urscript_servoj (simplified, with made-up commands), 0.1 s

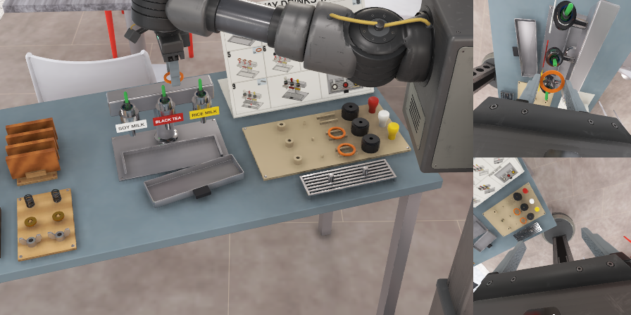R joints 145 -6 -133 103 -30 43 -158, 457 -7 447, 0 0 -100, 0 -100 0, 110. L joints 113 74 -124 80 -79 8 20, 427 642 252, 0 -1 -100, 97 26 0, 46. Torso joints 867. Base. Camera -840 465 1131, 74 2 -67, 0 -100 -3
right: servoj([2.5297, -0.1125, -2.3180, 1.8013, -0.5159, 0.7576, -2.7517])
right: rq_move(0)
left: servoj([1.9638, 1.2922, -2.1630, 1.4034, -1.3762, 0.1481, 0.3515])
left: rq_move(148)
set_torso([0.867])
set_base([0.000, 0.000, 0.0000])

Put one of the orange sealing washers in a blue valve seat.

right: servoj([2.5271, -0.1135, -2.3193, 1.8011, -0.5157, 0.7554, -2.7521])
left: servoj([1.9928, 1.2950, -2.2478, 1.2219, -1.3526, 0.1960, 0.1687])
left: rq_move(162)
set_torso([0.868])
